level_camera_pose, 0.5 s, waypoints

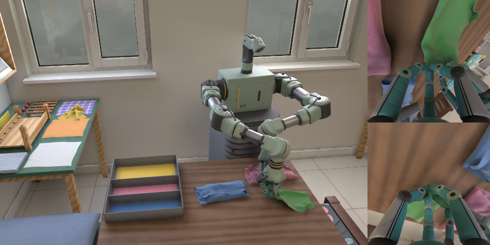R 365 910 1049, 0 100 0, -5 0 100, 3, tips 0 -7 147, 8 6 147, -10 5 145. L 371 903 1126, -3 85 -53, 82 -28 -50, 4, tips 0 13 147, 7 -5 147, -8 -2 147. Base. Camera 973, -1 47 88, 100 2 0
R591728512500600500495500600003t500500500i500500500m500500500 L593726531497585447582472450004t500500500i500500500m500500500 B500500500

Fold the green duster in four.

R598721511501600500498500600026t500525482i468481473m527485479 L599721531497584446582471450000t500488494i483510489m517508489
